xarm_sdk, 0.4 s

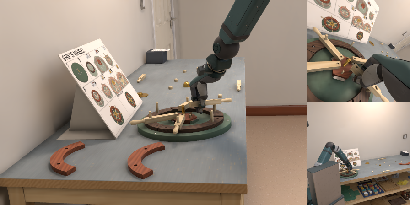R 223 -586 49, 5 2 -100, 18 -98 -1, 0, tips 17 42 124, 16 56 125, 7 45 64. Base. Camera 748 597 417, -29 -92 -25, -95 32 -7
arm.set_servo_cartesian([222.8, -586.3, 48.6, -179.5, -2.8, 10.1])
arm.set_gripper_position(0)
arm.move_thumb(16.8, 42.2, 123.6)
arm.move_index(16.4, 55.5, 125.2)
arm.move_middle(6.6, 44.7, 63.5)
base.move(0.0, 0.0, 0.0)

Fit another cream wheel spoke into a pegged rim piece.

arm.set_servo_cartesian([223.9, -589.4, 47.4, -179.4, -2.8, 10.1])
arm.move_thumb(16.8, 51.7, 120.1)
arm.move_index(17.5, 49.0, 122.6)
arm.move_middle(6.6, 44.7, 62.5)
